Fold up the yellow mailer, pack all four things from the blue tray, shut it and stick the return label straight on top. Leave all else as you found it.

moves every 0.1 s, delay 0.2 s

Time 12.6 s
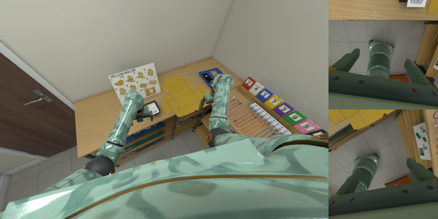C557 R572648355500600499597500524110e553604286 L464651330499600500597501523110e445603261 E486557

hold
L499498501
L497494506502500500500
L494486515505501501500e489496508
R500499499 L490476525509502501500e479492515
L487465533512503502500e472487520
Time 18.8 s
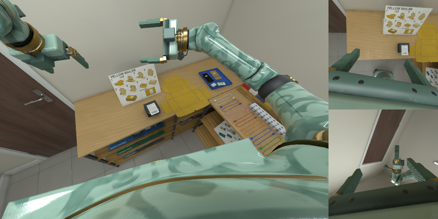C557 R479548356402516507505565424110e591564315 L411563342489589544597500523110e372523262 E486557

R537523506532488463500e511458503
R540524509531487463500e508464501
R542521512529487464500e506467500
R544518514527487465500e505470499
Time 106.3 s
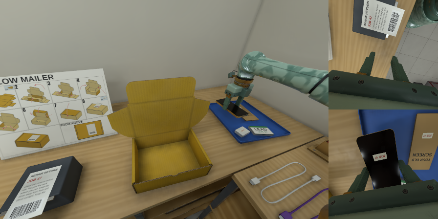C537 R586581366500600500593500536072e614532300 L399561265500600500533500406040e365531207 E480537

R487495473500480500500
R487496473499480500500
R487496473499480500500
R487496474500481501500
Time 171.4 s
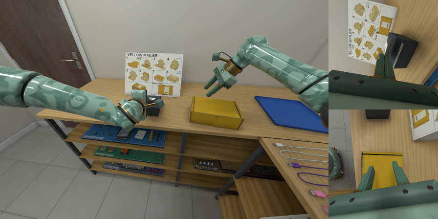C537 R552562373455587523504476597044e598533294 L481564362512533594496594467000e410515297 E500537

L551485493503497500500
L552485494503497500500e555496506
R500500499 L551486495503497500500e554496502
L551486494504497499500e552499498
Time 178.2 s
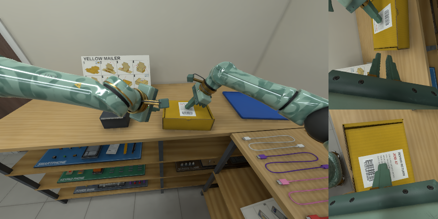C537 R527580363455587522503476597000e596541295 L492562343541562567467578447014e404510291 E500537

R500508485 L501500500500500500500
R499509496
hold
R500496500
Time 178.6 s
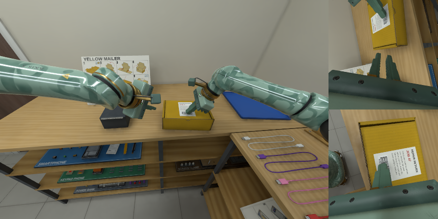C537 R527581355455586523503476597000e602542291 L490561343542564564465577446014e399509288 E500537

R500485500
R500481500
R500488499
L500500499
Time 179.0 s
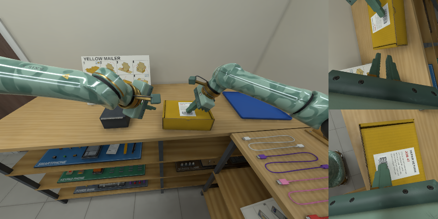C537 R527577355455587522503476597000e602540291 L490561343542564564465577446014e399509288 E500537

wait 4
L500499499
hold
hold
R515490491500500500540 L500495499500500500540
R532482483500500500540 L500490499500500500540
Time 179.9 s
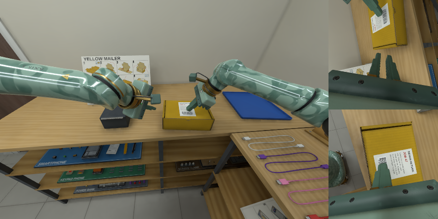C537 R527576355455587522503476597000e602539291 L490561343542564564465577446014e399509288 E500537

R540477479500500500540 L501486498500500500540
R540477479500500500521 L501488498500500500517
R539477479 L500493500
R537479480
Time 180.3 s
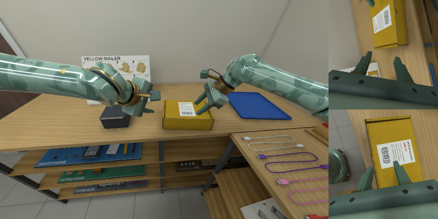C537 R537570350455586523503476597049e610537285 L490558343542564564465577446054e399507287 E500537

R524486487
L500499499
R501499499
hold
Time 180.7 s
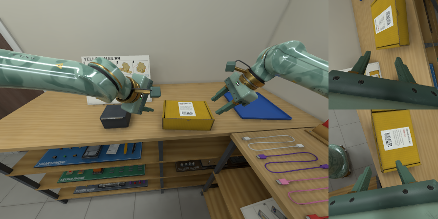C537 R551562343455586523503476597060e619535275 L490556343542564564465577446060e399506287 E500537

hold
R500499499
hold
hold
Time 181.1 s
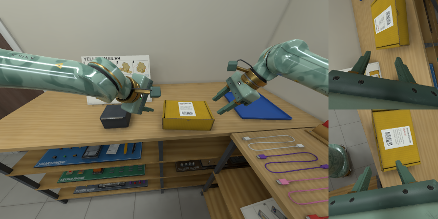C537 R552562343455587523503476597060e620534275 L490556343542564564465577446060e399506287 E500537

hold
hold
hold
hold
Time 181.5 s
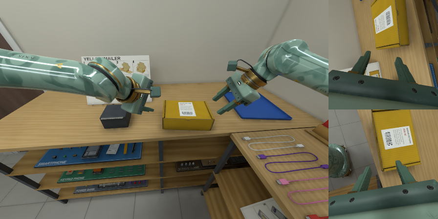C537 R552562343455587522503476597060e620534275 L490556343542564564465577446060e399506287 E500537

hold
hold
hold
hold
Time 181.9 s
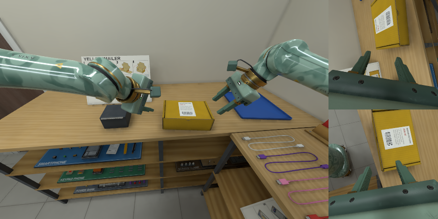C537 R552562343455587522503476597060e620534275 L490556343542564564465577446060e399506287 E500537

done
